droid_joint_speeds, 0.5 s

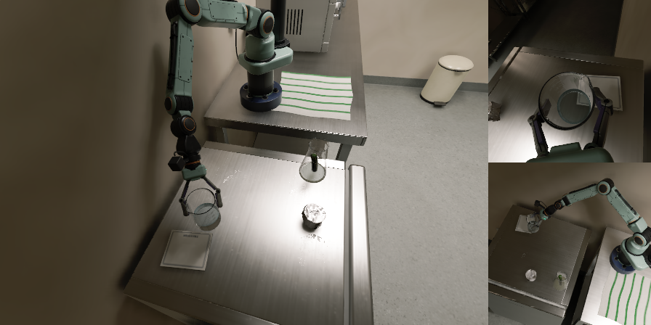R joints 74 63 26 85 -12 3 132, 394 -407 125, 70 -19 -68, -27 -96 -1, 69. Camera 714 -428 621, -60 27 -76, 48 87 -7

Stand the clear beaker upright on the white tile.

[-0.17, 0.45, -0.01, -0.77, 0.24, 0.11, 0.20, 0.34]
